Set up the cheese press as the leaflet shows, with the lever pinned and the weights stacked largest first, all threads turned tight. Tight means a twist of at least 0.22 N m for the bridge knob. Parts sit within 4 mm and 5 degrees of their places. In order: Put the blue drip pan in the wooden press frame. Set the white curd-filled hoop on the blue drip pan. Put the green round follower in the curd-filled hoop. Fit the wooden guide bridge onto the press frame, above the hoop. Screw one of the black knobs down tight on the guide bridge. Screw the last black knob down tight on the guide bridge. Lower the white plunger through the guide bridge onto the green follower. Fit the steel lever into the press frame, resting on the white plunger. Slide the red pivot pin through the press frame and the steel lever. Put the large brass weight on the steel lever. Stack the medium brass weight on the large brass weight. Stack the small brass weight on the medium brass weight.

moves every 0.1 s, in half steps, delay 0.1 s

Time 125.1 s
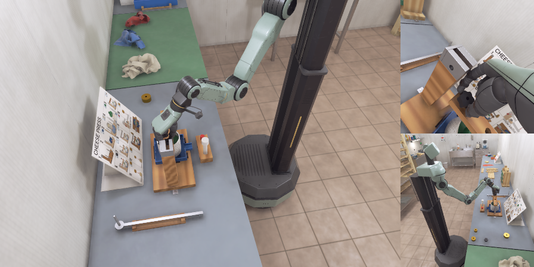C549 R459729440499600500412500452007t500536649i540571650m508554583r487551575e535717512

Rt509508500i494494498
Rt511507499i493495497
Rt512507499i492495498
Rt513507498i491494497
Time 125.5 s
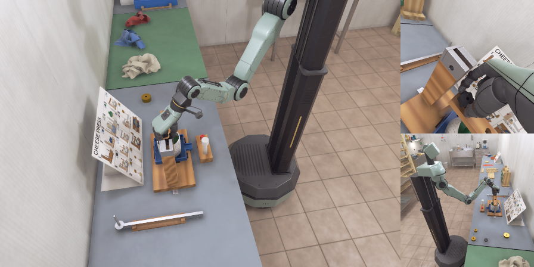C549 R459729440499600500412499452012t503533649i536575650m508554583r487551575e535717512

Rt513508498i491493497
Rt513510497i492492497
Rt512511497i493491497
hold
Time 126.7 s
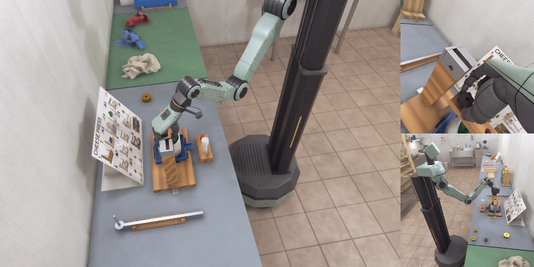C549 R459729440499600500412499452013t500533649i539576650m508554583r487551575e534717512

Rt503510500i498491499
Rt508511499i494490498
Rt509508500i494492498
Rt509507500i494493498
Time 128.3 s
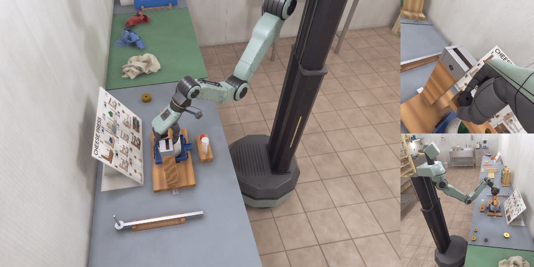C549 R459730440499600500412499452023t519526649i521583650m508554583r487551575e535717512

Rt483507500i516494500
Rt483510500i516491500
Rt491510500i509491500
Rt500510499i501491499
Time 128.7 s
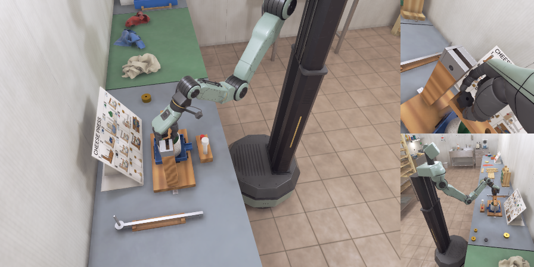C549 R459729440499600500412499452010t499535649i541575650m508554583r487551575e534717512

Rt507510499i495490498
Rt508511499i493491498
Rt509508500i494493498
Rt510507500i494493498
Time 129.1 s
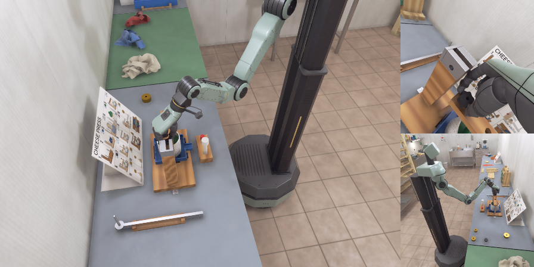C549 R459729440499600500412499452007t500536649i538572650m508554583r487551575e535717512

Rt511506499i493494497
Rt513506499i492495497
Rt514507498i491494497
Rt514508498i491493497
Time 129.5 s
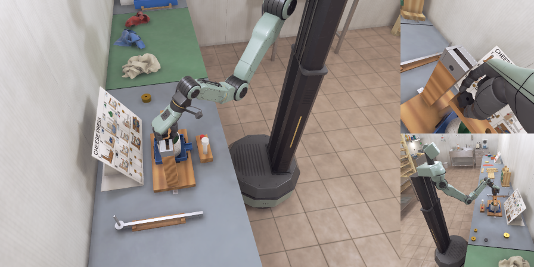C549 R459730440499600500412499452015t506532649i533577651m508554583r487551575e535717512

Rt513510498i491492498
Rt511511497i493490497
Rt508512497
Rt503501499i498499499
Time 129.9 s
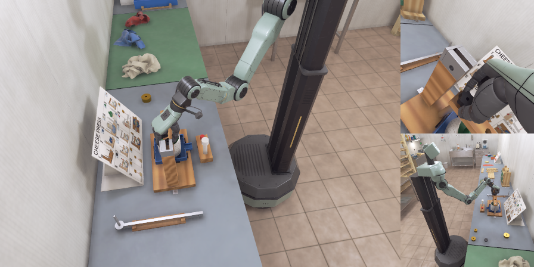C549 R459730440499600500412499452020t519528649i521581651m508554583r487551575e535717512

Rt500499499i499502499
Rt498499500i501502500
Rt492501500i508500500
Rt485505500i515496500
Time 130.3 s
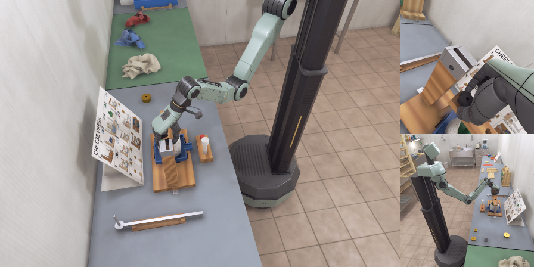C549 R459729440499600500412499452023t517526649i523583650m508554583r487551575e535717512

Rt482510500i517491500
Rt487510500i512490500
Rt496510499i504491499
Rt504510499i497491498
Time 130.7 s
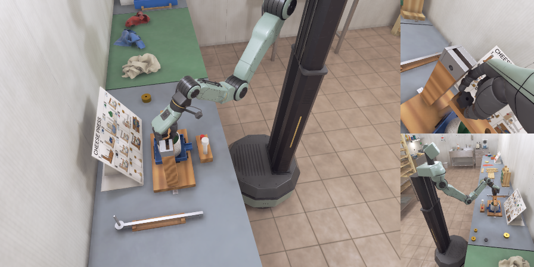C549 R459729440499600500412499452009t499535649i541574650m508554583r487551575e534717512

Rt508510499i494491498
Rt509507500
Rt509507500i494493498
Rt510506500i493494498
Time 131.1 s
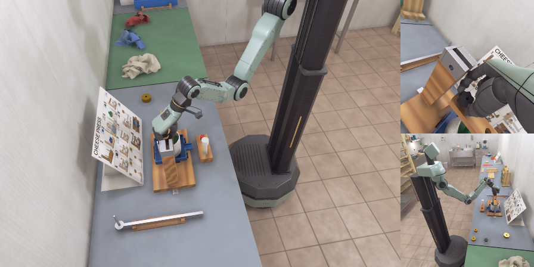C549 R459729440499600500412499452007t500537649i539572650m508554583r487551575e535717512

Rt512506499i492495497
Rt514506499i492495497
Rt515507498i491494497
Rt515508498i491492497
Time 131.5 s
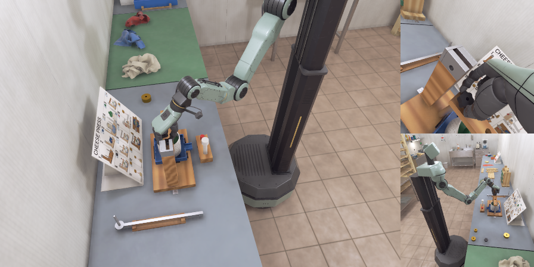C549 R459729440499600500412499452015t506532649i532578651m508554583r487551575e535717512

Rt513510498i492491497
Rt511511498
Rt505502499i497498499
Rt502499499i499501499
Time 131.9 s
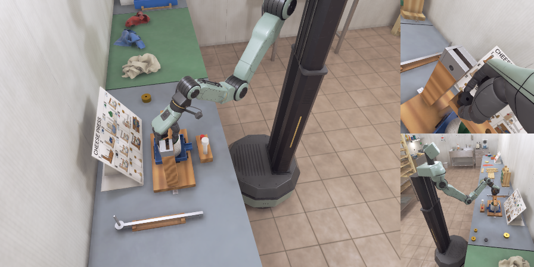C549 R459730440499600500412499452020t519529649i522582650m508554583r487551575e534717512

Rt500498499i499502499
Rt495499500i505500500
Rt487502500i512497500
Rt482507500i517492500
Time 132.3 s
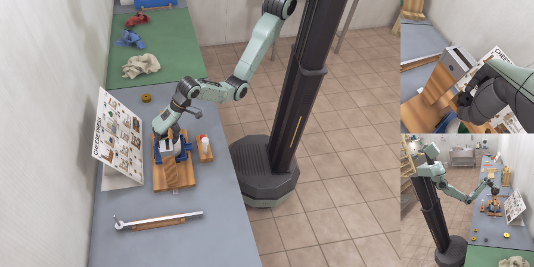C549 R459729440499600500412499452023t516526649i524584650m508554583r487551575e534717512

Rt484511500i515490500
Rt492510500i507491500
Rt502510500i499491499
Rt507510499i494490498
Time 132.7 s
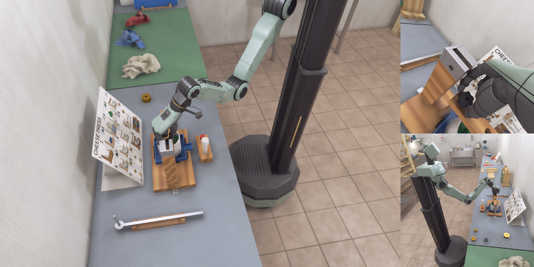C549 R459729440499600500412500452007t498537649i541573650m508554583r487551575e534717512

Rt509507500i494493498
R500500500t509506500
Rt510505500i495495498
Rt511505499i494495498
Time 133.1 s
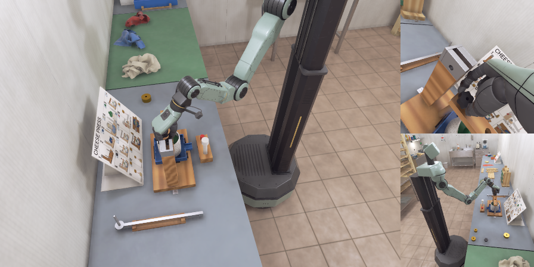C549 R459729440499600500412499452006t501537649i538572650m508554583r487551575e535717512

Rt512505499i492496498
Rt513505498i491495497
Rt514507498i491494497
Rt514508498i492492497
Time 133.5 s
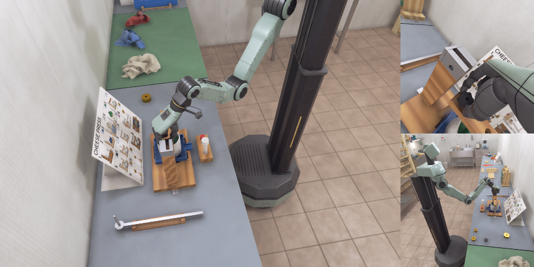C549 R459730440499600500412499452016t510531649i528579650m508554583r487551575e535717512

Rt512510498i494491498
Rt507501500i496499500
Rt504499500i498501500
Rt502497499i499502499
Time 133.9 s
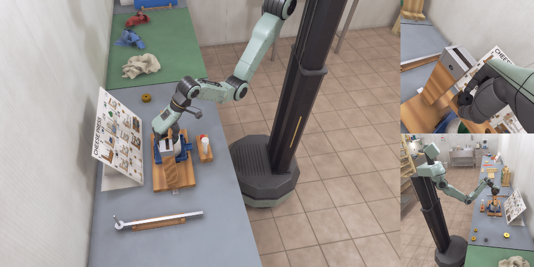C549 R459729441499600500412499452019t518529649i521582651m508554583r487551575e535717512

Rt498498499i502501499
Rt490500500i509499500
Rt484505500i516495500
Rt483509500i517491500
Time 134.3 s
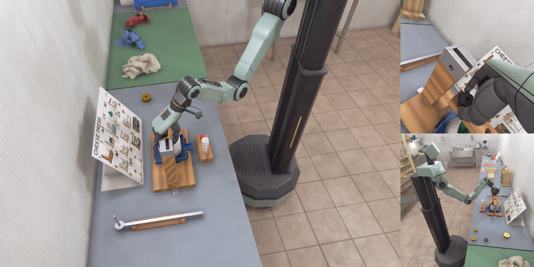C549 R459729441499600500412499452022t513527648i527583650m508554583r487551575e535717512

Rt489510500i511490499
Rt498510500i502491499
Rt505510500i495491499
Rt508510499i494491498
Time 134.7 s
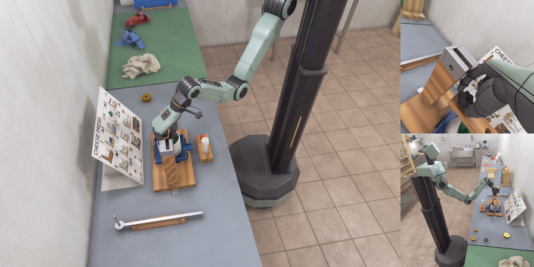C549 R459729441499600500412500452006t499537649i540571650m508554583r487551575e535717512

Rt508507500i495494499
Rt509506500i495495498
Rt510505500i494496498
Rt512505499i493496497
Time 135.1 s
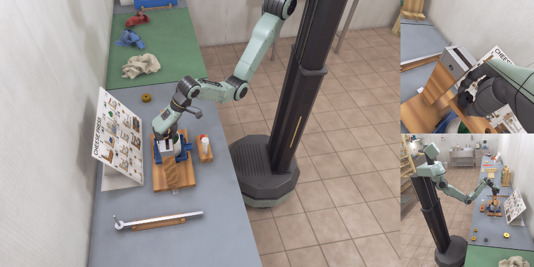C549 R459729441499600500412499452008t503536649i536573650m508554583r487551575e535717512

Rt513505498i492496497
Rt514506498i492495497
Rt513507498i492494498
Rt512509498i493492498
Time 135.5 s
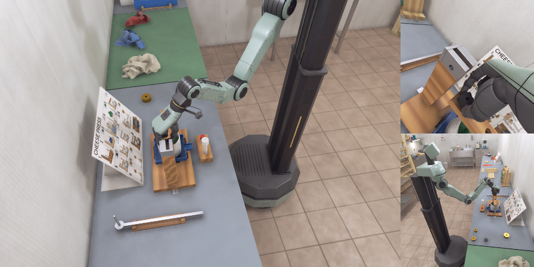C549 R459730440499600500412499452015t511531649i528578650m508554583r487551575e535717512

Rt510510498i495491498
Rt505500500i497500500
Rt504496500i499503500
Rt501496500i500503500
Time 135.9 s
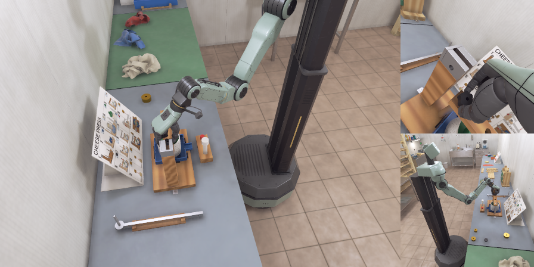C549 R459729440499600500412499452020t519529649i521581650m508554583r487551575e535717512

Rt494498499i506501499
Rt486503500i513497500
Rt482508500i517493500
Rt485510500i514491500
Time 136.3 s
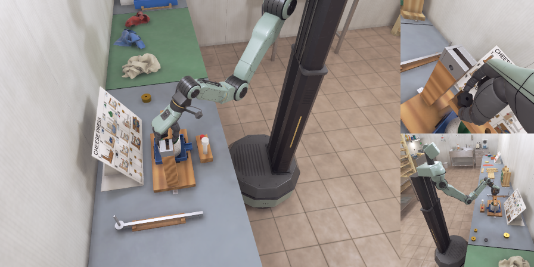C549 R459729441499600500412499452020t508528649i531581650m508554583r487551575e535717512

Rt494510499i505491499
Rt504510500i498491499
Rt508510499i494490498
Rt509507500i495493498
